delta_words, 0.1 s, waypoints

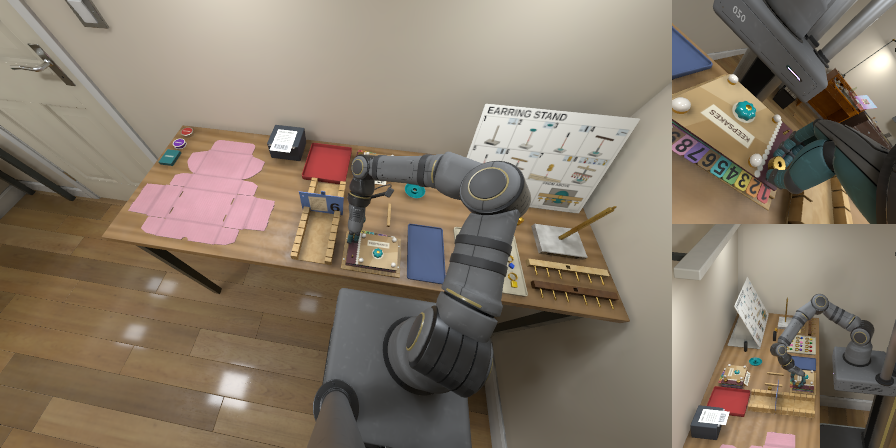R 60 666 347, -1 100 0, -30 0 -95, 14, tips 13 25 104, 18 52 106, 3 51 105. Base. Head 9 60. Camera 708, 0 86 50, 100 0 0

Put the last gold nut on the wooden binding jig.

R up 1 ccw 38 tipright 1 close 14t501515496i499490497m500496499 B500501500 E499500
